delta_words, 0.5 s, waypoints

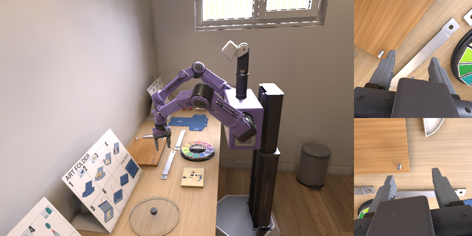R -141 710 1457, 0 100 -1, 2 1 100, 64. L -121 724 1224, 0 100 1, 94 0 33, 60. Base. Camera 816, -2 41 91, 100 6 0

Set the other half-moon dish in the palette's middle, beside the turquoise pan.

R left 96 down 29 away 58 ccw 3 tipleft 1 L tipaway 0 B500500500
